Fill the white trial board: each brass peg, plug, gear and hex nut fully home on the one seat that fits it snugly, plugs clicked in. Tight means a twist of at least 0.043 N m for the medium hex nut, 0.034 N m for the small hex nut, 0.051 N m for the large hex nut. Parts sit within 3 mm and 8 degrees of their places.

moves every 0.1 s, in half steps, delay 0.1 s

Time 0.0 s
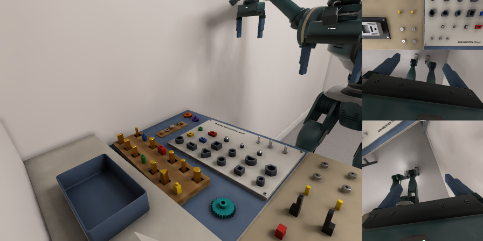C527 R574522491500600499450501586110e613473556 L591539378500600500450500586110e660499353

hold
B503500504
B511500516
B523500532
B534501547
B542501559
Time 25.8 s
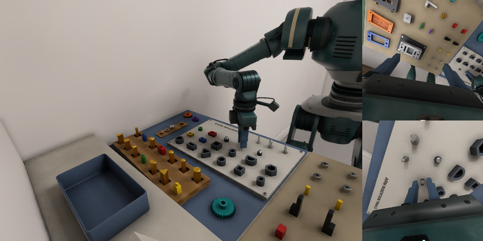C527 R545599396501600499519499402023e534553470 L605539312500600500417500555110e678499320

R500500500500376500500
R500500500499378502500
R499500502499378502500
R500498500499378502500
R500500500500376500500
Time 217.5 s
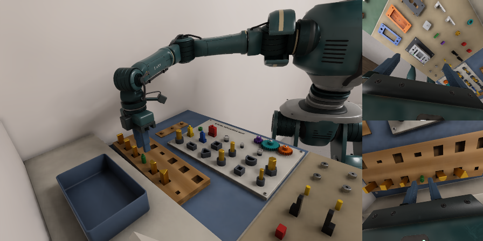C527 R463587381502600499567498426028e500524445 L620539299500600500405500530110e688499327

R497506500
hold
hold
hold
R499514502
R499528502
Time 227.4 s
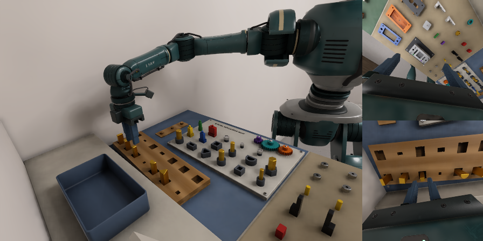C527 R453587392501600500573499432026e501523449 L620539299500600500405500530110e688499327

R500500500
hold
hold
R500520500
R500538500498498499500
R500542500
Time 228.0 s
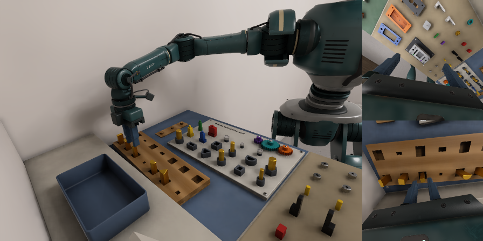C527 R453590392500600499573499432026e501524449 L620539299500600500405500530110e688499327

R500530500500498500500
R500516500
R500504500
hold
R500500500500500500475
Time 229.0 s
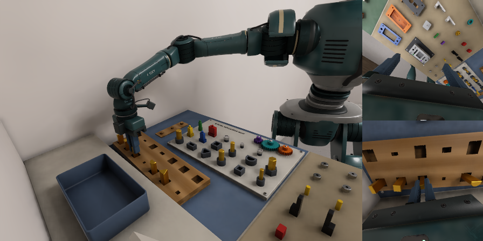C527 R453595392501600499574499433011e501524448 L620539299500600500405500530110e688499327

R500476500
R503450500
R522424492500502500500
R547416481
R580438470500502500500
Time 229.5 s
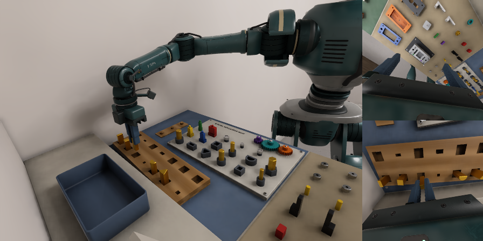C527 R458582391501600499574499432011e501522452 L620539299500600500405500530110e688499327

R607472461500504500500
R620496459500506500500
R624500457
R624502454500504497500
R624502454500504497500
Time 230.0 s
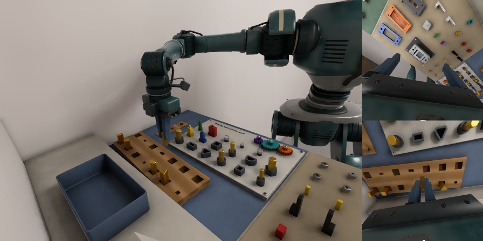C527 R488578380500600499571499430011e502521454 L620539299500600500405500530110e688499327

R622502456500504500500
R625502455500504500500
R625500455498506499500e490506443
R621502457e494506432
R611514460498504499500e497508425
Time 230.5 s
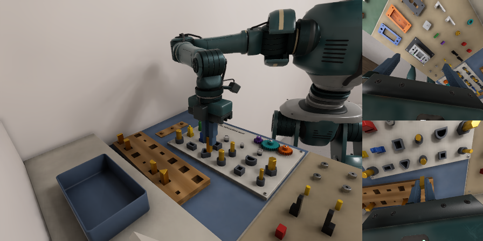C527 R520578368500600499568499427011e500523441 L620539299500600500405500530110e688499327

R596530465
R559542479
R526546493
R506532499
R500512500500502500500
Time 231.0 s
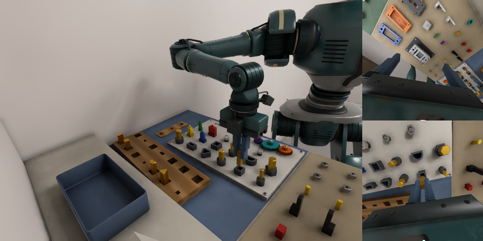C527 R534588364500600499567499426011e500527431 L620539299500600500405500530110e688499327

hold
R500500500500500500500
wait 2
R500502500
R500506500501500498500
R500510503
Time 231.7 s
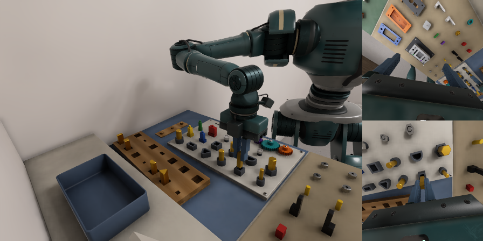C527 R534588364501600499567499426011e500527431 L620539299500600500405500530110e688499327

R502510501501500498500
R502512501
R500512500
R500512500
R500512500
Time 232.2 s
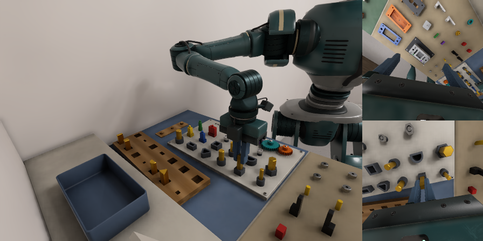C527 R534591364501600500567499426011e500528431 L620539299500600500405500530110e688499327

R500512500
R500510500
R500508500
R500508500
R500506500500500500510
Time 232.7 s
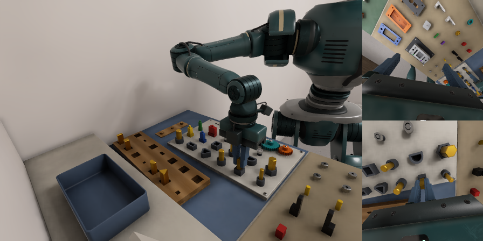C527 R534594364501600500567499426011e501529430 L620539299500600500405500530110e688499327

R500504500500500500509
hold
hold
hold
hold
R500476500
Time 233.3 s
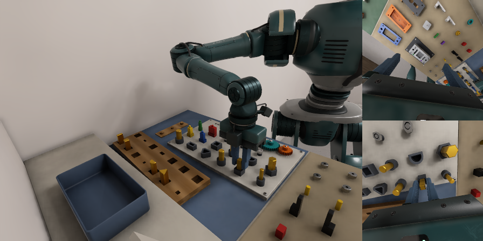C527 R534595364501600500567499426020e501529430 L620539299500600500405500530110e688499327

R496454499500500500514
R474446497500494500500
R447456495500486500500
R411474491500478500500
R385492488500472500500
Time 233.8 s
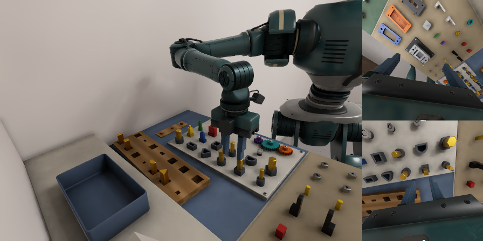C527 R524584363502600499573498432034e500526434 L620539299500600500405500530110e688499327

R372500488501470498500
R371502489502468501500
R371502489502468501500
R377502489500468500500
R401502491499474502500e499494479
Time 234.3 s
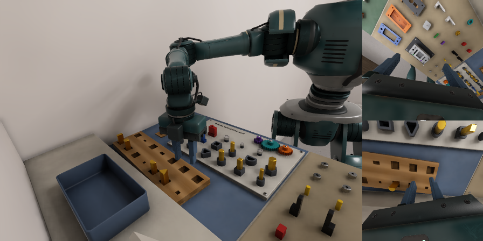C527 R490584360503600500590498456034e500526433 L620539299500600500405500530110e688499327

R428504493499482502500
R460512495
R486524499
R497522500500498503500
hold
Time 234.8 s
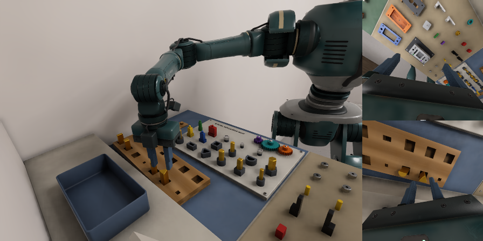C527 R480588359502600500593498463034e500526430 L620539299500600500405500530110e688499327

hold
hold
hold
R500520500
R500538500
R500542500500498500500
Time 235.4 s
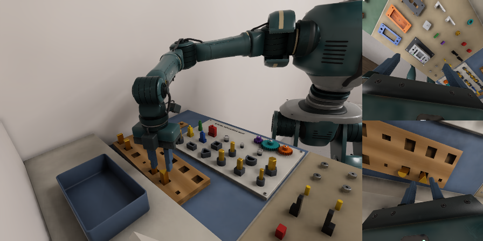C527 R480590359501600500593499464034e500527430 L620539299500600500405500530110e688499327

R500530500
R500516500
hold
hold
R500500500500500500476
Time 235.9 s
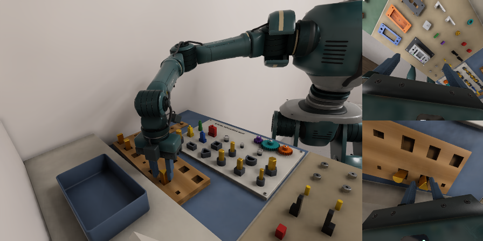C527 R480596359501600500593499464034e501528430 L620539299500600500405500530110e688499327

hold
hold
hold
hold
hold
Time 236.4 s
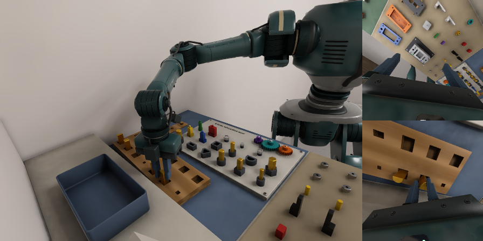C527 R480596359501600500593499464019e501528430 L620539299500600500405500530110e688499327

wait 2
R500476500
R502448501500498500500
R512420510500486500500
R530414527500470500500
R559436551500442500500
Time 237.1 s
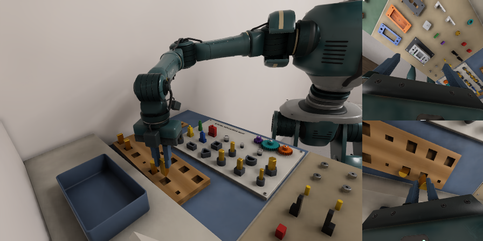C527 R483582361501600500597499475019e500525434 L620539299500600500405500530110e688499327

R582474573500418500500
R596496585500406500500
R596502585500406497500
R588514578500412497500
R576528565501426498500
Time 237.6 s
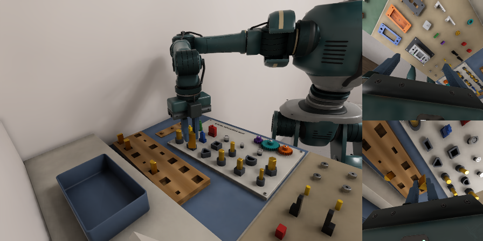C527 R506579382500600499586501551019e503521457 L620539299500600500405500530110e688499327

R547542541501454498500
R519548518501480498500
R505534504
hold
R500500500
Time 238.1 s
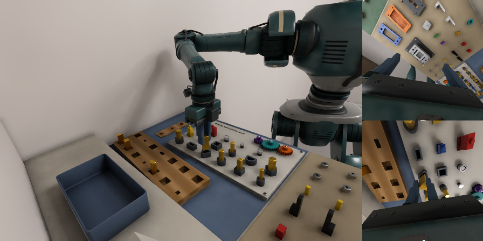C527 R512588387501600499574500568019e504521461 L620539299500600500405500530110e688499327

hold
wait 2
R500502500
R500506500501500498500
R500510500
R502512501
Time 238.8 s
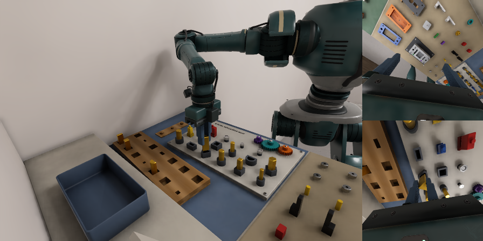C527 R512589387501600500574499567019e504521460 L620539299500600500405500530110e688499327

R502512501
R500510500
R500510500
R500512500
R500512500
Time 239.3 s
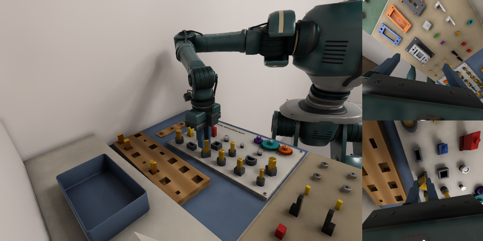C527 R512592387501600500574499567019e503521460 L620539299500600500405500530110e688499327

R500510500
R500508500
R500506500
R500504500500500500510
R500502500500500500509
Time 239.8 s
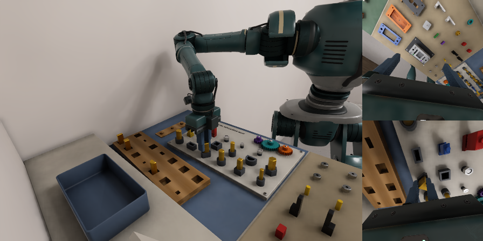C527 R512594387501600500574499567019e503521459 L620539299500600500405500530110e688499327

hold
hold
hold
hold
R500474500
R498448499
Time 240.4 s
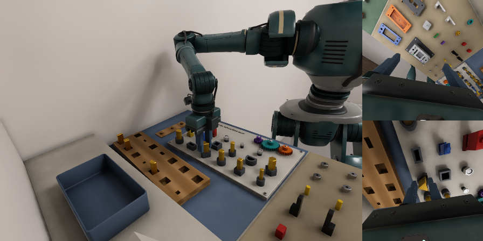C527 R512593387501600500574499567028e503521460 L620539299500600500405500530110e688499327

R489434494
R475438490500502500500
R442462476500504500500
R411488463503504500500
R389500452503506500500
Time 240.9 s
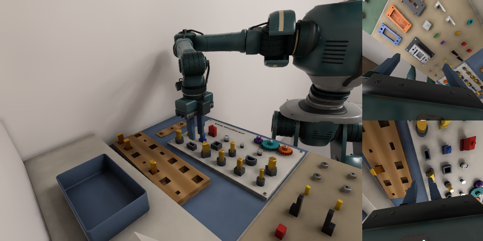C527 R500581382501600500575499566028e503521457 L620539299500600500405500530110e688499327

R381502449500506500500
R385502451499506502500e487508434
R396502456e491504433
R427506469500502503500e495502449
R457514483500502503500 L500502500
